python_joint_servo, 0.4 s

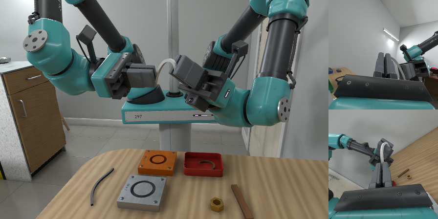R joints 0 38 96 86 65 67, 635 -50 1068, 26 97 -1, 89 -24 -39, 4. L joints -2 50 97 125 91 15, 675 12 1091, 45 -66 60, -82 -57 -2, 4. Camera 1085 0 1165, -94 -5 -35, -4 100 -4
right.servo_j([-0.009, 0.663, 1.674, 1.503, 1.129, 1.175])
right.gripper.move(0.004)
left.servo_j([-0.030, 0.876, 1.695, 2.188, 1.595, 0.256])
left.gripper.move(0.004)

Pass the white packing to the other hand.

right.servo_j([0.010, 0.663, 1.737, 1.644, 1.139, 0.983])
right.gripper.move(0.000)
left.servo_j([-0.051, 0.868, 1.767, 2.308, 1.589, 0.460])
left.gripper.move(0.000)
